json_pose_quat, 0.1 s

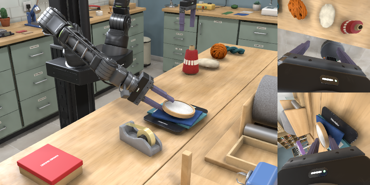R 711 -333 69, 68 50 -54, -45 -31 -84, 38. L 441 320 211, 0 0 -100, 0 -100 0, 110. Camera 1251 -1253 589, -54 74 -41, 81 59 -1
{"right": {"position": [0.711, -0.333, 0.069], "rotation": [0.428, -0.780, 0.405, -0.212], "gripper": 0.038}, "left": {"position": [0.441, 0.320, 0.211], "rotation": [0.001, -1.000, 0.000, 0.001], "gripper": 0.110}}

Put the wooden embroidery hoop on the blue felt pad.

{"right": {"position": [0.703, -0.341, 0.069], "rotation": [0.369, -0.810, 0.415, -0.187]}, "left": {"rotation": [0.000, -1.000, 0.000, 0.000]}}
